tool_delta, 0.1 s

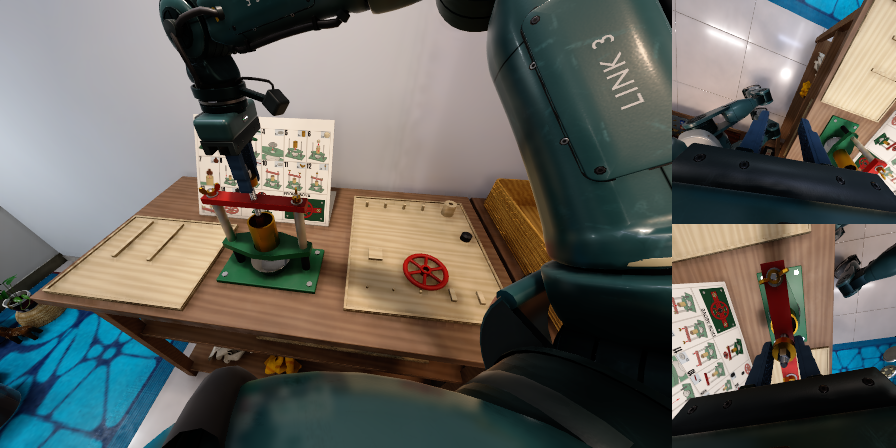R -157 213 355, 2 100 0, -6 1 -100, 29. L -368 164 78, 0 100 0, 1 0 100, 42. Base. Head -24 42. Camera 465, 0 67 74, 100 0 0

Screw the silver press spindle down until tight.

R500499499500499502471 L500500500
